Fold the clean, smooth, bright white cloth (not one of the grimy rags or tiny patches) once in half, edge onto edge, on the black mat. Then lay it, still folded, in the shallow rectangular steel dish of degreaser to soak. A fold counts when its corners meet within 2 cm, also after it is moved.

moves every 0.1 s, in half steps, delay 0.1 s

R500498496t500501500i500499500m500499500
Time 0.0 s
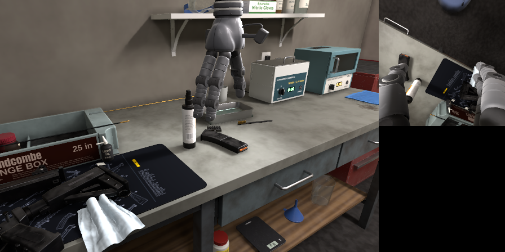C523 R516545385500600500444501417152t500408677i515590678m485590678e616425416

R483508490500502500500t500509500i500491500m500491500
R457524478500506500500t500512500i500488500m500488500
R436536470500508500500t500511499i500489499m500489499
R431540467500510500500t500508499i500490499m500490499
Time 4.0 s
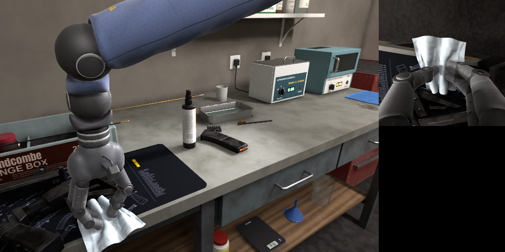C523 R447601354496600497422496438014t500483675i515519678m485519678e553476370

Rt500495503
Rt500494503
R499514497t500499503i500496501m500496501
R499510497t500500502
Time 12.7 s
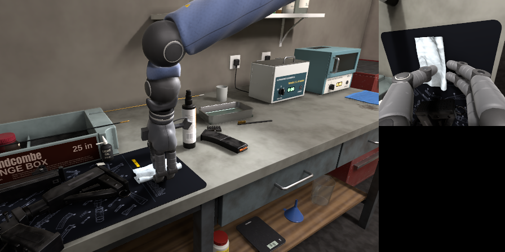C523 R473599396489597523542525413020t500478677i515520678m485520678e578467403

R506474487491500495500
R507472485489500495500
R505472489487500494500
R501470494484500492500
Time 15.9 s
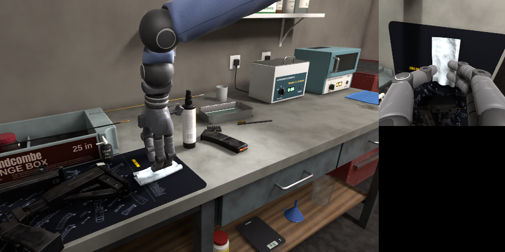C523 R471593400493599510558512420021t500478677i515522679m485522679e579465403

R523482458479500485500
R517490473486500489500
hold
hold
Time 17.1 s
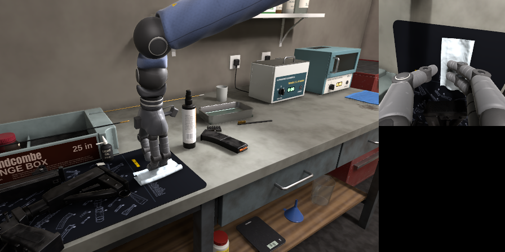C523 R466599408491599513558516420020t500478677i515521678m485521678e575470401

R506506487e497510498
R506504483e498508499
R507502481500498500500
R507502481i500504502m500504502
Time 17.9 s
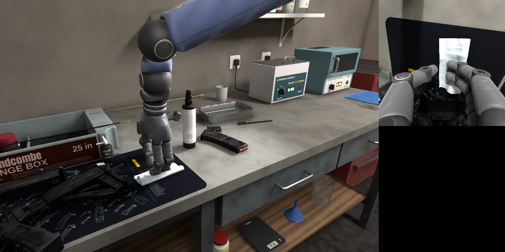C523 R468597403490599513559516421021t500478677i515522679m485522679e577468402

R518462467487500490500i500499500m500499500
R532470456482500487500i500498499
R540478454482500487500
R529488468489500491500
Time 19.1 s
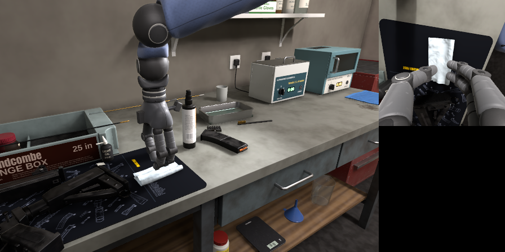C523 R469594403496600505560506420020t500478677i515521678m485521679e576467400

R477538530509500508500e483540490
R491536511507500504500
R503522495505500503500
R507504485
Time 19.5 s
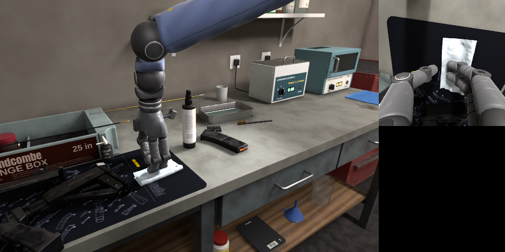C523 R466600407493599509560512421019t500478677i515520678m485520678e574471399

R507506481
R507504481
Ri500504502m500505502
Ri500506503m500507502
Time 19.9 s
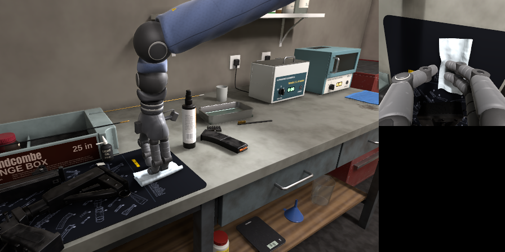C523 R467600404492599510560513421016t500478677i515517676m485516677e575471400

R501502494
Ri500507503m500508502
Ri500508503m500508503
Ri500509503m500508503
Ri500509503m500508503
R502504492500502500500i500510503m500508503
R503504488500504500500m500509503
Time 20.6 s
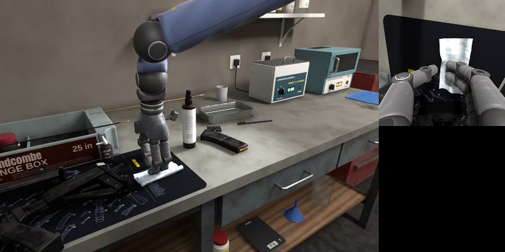C523 R467600404493599510559513420018t500478677i515518677m485519678e575471400

R502504485500504500500i500510503
R501506487500504500500
R502506489i500509503
Ri500509503m500508502
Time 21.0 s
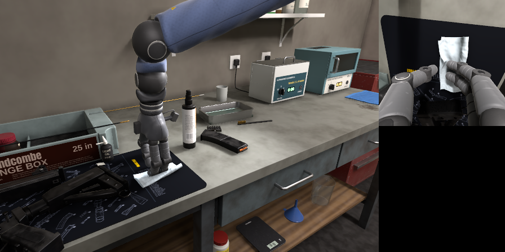C523 R467600403493599510557512419019t500478677i515520678m485520678e574471400

hold
Rm500508502
R501504494i500509503
R500490496
R503474495
R513460482495500497500m500502501
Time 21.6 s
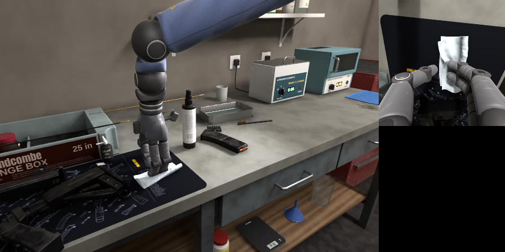C523 R467599403493599510557512419025t500478677i515526680m485526679e575470400

R524456468490498494500i500496499m500495499
R536468456487496490500i500493498m500494499
R542480455487494490500i500493498
R531490469491496492500m500497499
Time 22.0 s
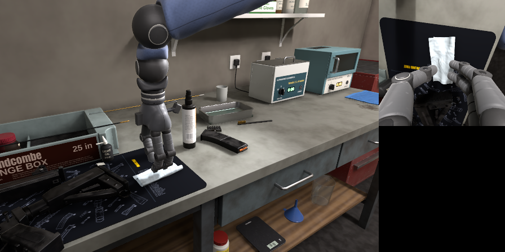C523 R472592396498600503559504420023t500478677i515523679m485523679e578465403

Ri500498499
R500498496498500499500
hold
R501500498
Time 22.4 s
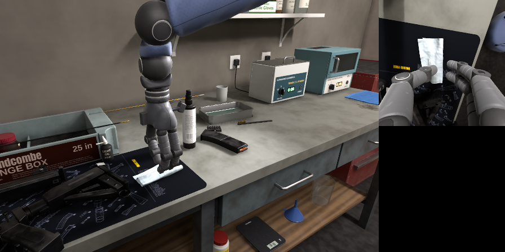C523 R475591394500600500560500420020t500478677i515521678m485521678e578465403

R503512502495496497500
R506524506491494495500
R505532503494496494500e478524482
R503532499e484526488
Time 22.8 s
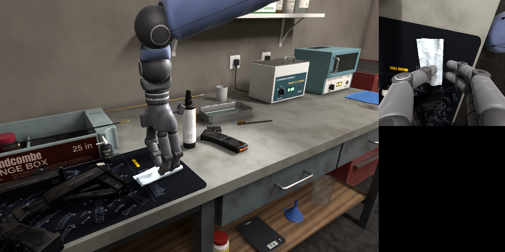C523 R476595395502600496562496422020t500478677i515521678m485521678e576468402

R500528496e490530494
R502526497e491528495
R501514498e491516492
Rt500498501
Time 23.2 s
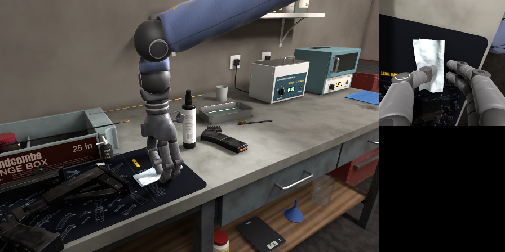C523 R476600395503600496562495422019t500480676i515521678m485521678e576471401

hold
R503508495
Rt500501501i500496500m500495500
R502506497t500502501i500495500
R502504497t500502501i500495500m500495500
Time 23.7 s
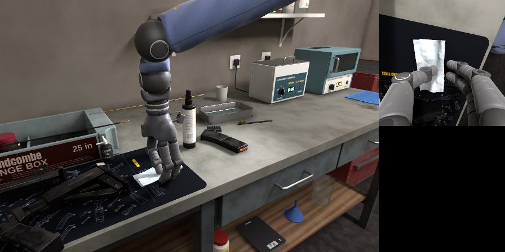C523 R475600395503600497562496422016t500481676i515519678m485519678e576471401

R502502497t500497501i500495500m500494500
R501504498i500495500m500494500
Ri500495500m500494500
R500502500i500495500m500494500
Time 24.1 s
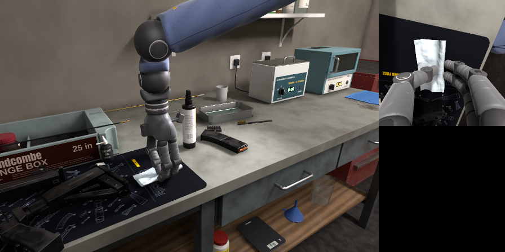C523 R475600395503600496562495422008t500482675i515513678m485512678e575471401

Ri500495500m500494500
R497502501i500495500m500494500
R497500501i500494500m500495500
R499498502t500497501i500499499m500499499
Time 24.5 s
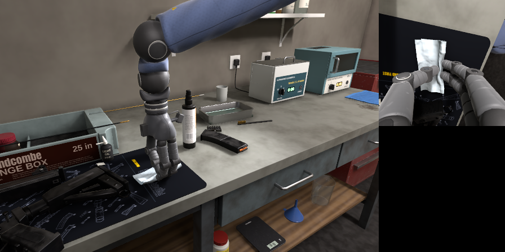C523 R475600396503600496562495422002t500482675i515507678m485506679e575472400

Rt500501500i500497498m500497498
Rt500505499i500496497m500495497
Rt500506499i500495498m500494498
hold
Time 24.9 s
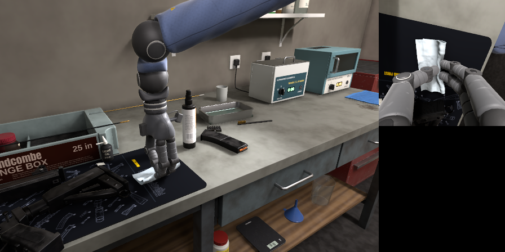C523 R474600396503600496562495422000t500484675i515503676m485502677e575472400

hold
R502474497
R502450497t500503499
R508438498t500502499i500499500m500497499
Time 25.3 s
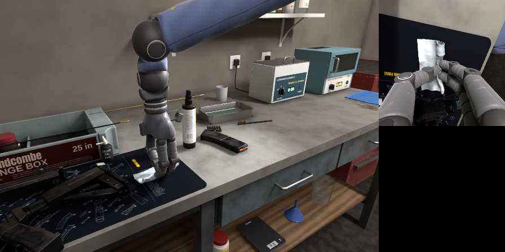C523 R474597396503600496562495422000t500485675i515502676m485501677e576468401

R519442500502500501500m500498499
R542446505503502502500
R566450510505504503500t500501500
R586456513504504505500
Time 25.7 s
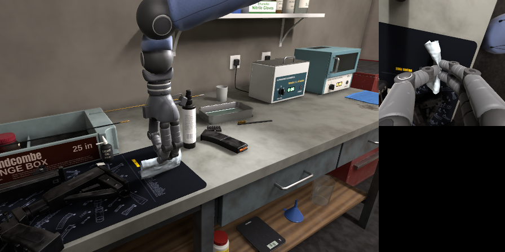C523 R481586398502600498562498421000t500485675i515502676m485501677e586460409

R597458515506504506500e589462562
R599460519507504504500
R598466525507506504500m500498500
R591476539505506503500
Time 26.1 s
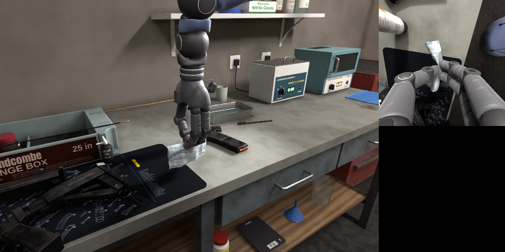C523 R501577402497600503559505420000t500485675i515502676m485501677e607451422

R586484555504506500500
R584488566503506499500e580492538
R582492569503506502500e582492534
R577492573503506502500
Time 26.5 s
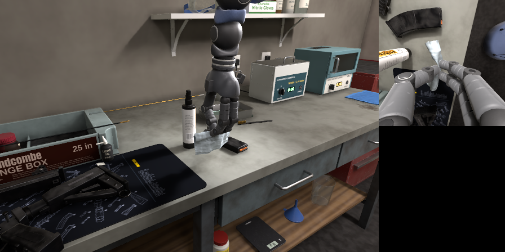C523 R519574415495600507555508417000t500484676i515502676m485501678e626449431

R569494575504506500500
R555494586504506500500
R543496594504508500500
R538498598504506500500e543508515
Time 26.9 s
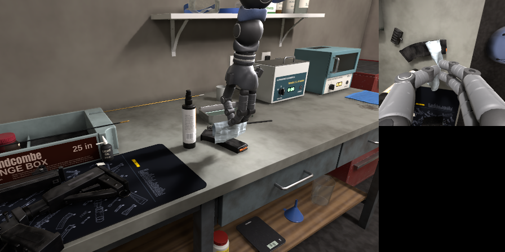C523 R533574433494599510551511415000t500484676i515502676m485501678e641450436

R534498598506506501500e538506511
R531496599505506503500e531510510
R525498597505506503500e521514508
R513500597505506503500
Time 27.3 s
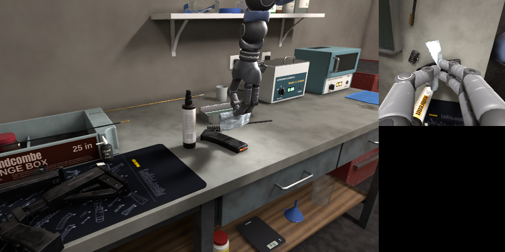C523 R539574455493599512547514413000t500484676i515502676m485501678e649451438

R502502595508504502500e500530507
R496504594508504502500e492546509
R495504593508504502500e485538505
R493504592507504504500e478526501
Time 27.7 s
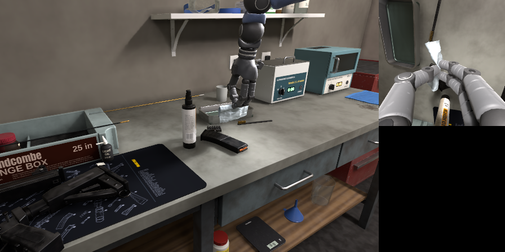C523 R539575476492598516544518412000t500484676i515502676m485501678e648457440

R490502593507504504500
R492504594508504502500
R492504594508502502500
R490502593507502504500
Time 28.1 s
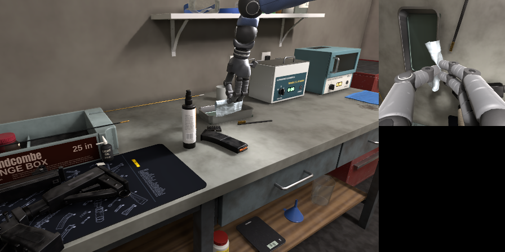C523 R538577497491598520541522412000t500484676i515502676m485501678e642461439

R490502593507504504500
R490502593508504502500e442554490
R493504585508504502500e444554489
R496502552
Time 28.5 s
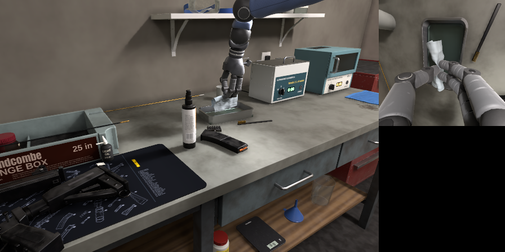C523 R536578518489597523539525411000t500484676i515502676m485501678e632469437

R498496515
hold
hold
R500496496502500501500
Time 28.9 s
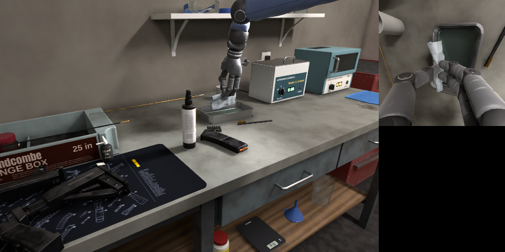C523 R535579523489596525538527412000t500484676i515502676m485501678e632469437

R499498497
hold
hold
hold
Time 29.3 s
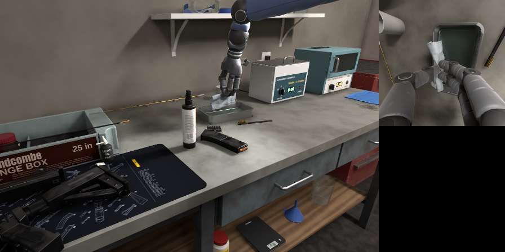C523 R535579523488596525538528412000t500484676i515502676m485501678e632469437

hold
hold
hold
R501516494499508502500
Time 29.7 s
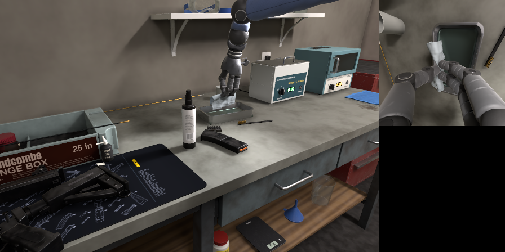C523 R535579523488596525538528412000t500484676i515502676m485501678e632469437

R504534490501514503500
R506540487501514503500
R509532482502510504500
R510524476502506504500
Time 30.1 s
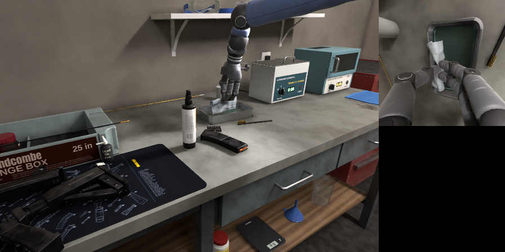C523 R535586521489596526530528409000t500484676i515502676m485501678e634474438

R512518472
R512516472
R509518477497500498500
R504518486490500496500
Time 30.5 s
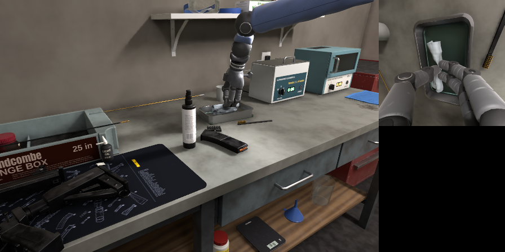C523 R538591517488596527528529409000t500484676i515502676m485501678e639475440

R500520496484500492500
R501520503479500489500
R496516502476500490500e372546452
R497506501485500493500
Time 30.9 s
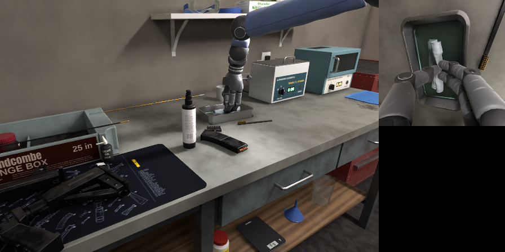C523 R538596516494599514529515406000t500484676i515502676m485501678e622481434

hold
R505492496500500500500
hold
R503498495
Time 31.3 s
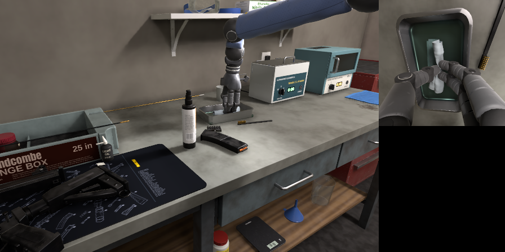C523 R538597517496599509530510405000t500484676i515502676m485501678e619481433

hold
hold
R502496497
hold
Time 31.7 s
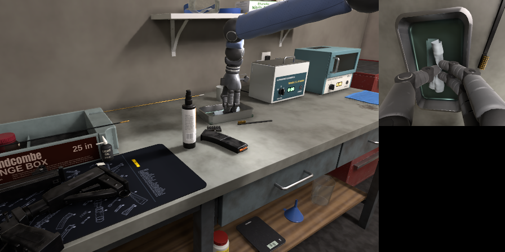C523 R537597516496599509530510405000t500484676i515502676m485501678e619482433

hold
hold
hold
Ri500500501m500499499
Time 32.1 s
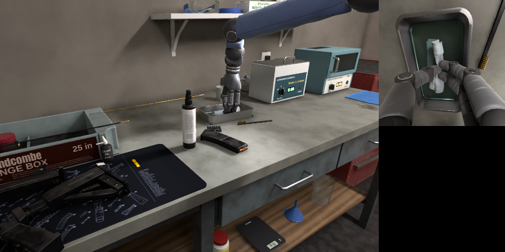C523 R538597517496599509530510405000t500484676i515502676m485501678e619482433

Rt500501500i500505501m500504500
Rt500498500i500511501m500512500
Rt500497501i500514501m500515501
hold
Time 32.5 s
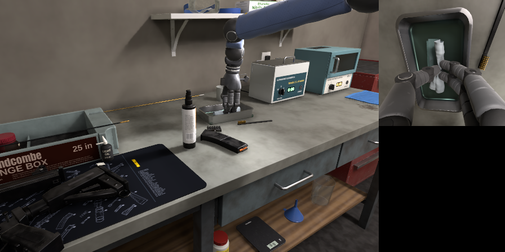C523 R537597517496599509530510405002t500484676i515508677m485508677e619482433

hold
R502494492i500503500
R506486487i500503500
R509476482502500501500
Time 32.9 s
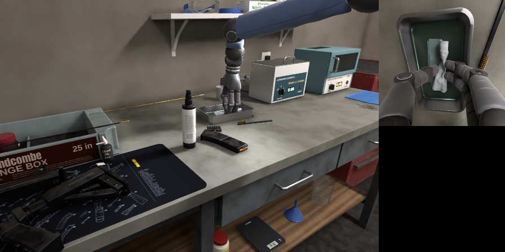C523 R538597516496599510530510405012t500482676i515516678m485517678e620481433

R510470480
R509466482502500501500i500502501
R505456484i500500501
R506448487i500499500
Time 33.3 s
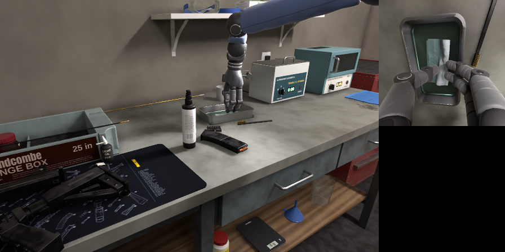C523 R539591513495599511529512405013t500482677i515518678m485517678e627474436

R502436489
R504430490
R504422490
R505428491
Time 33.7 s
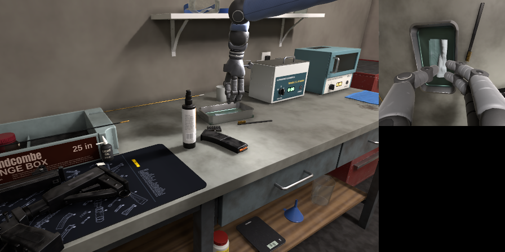C523 R539577512495599511529512405013t500482677i515517678m485517678e631466436

R501456494
hold
hold
hold
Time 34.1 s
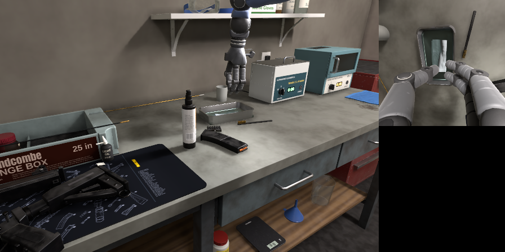C523 R540570511495599511530512405013t500482677i515517678m485517678e631464436

R518484474t500494500i500505500m500506500
R535472451t500486500i500514500m500514500e559474515
R542466443t500480500i500520500m500520500e568474516
R539468444
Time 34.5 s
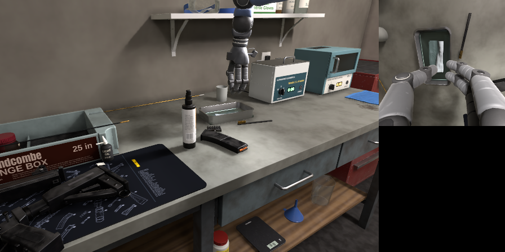C523 R544567506495599512529513405031t500472677i515525678m485525679e643458439

R536474445
R535474444
R536472445
R536472449
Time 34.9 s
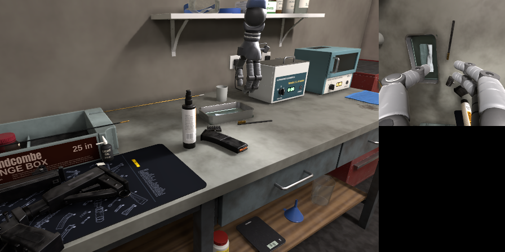C523 R552562494495599512529513405055t500461677i515538678m485537679e657455441

R524482465
R509490485
hold
hold
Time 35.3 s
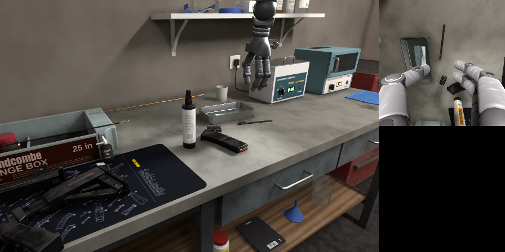C523 R556559489495599511529512405055t500461677i515538678m485538679e661454441

hold
hold
hold
R500494496
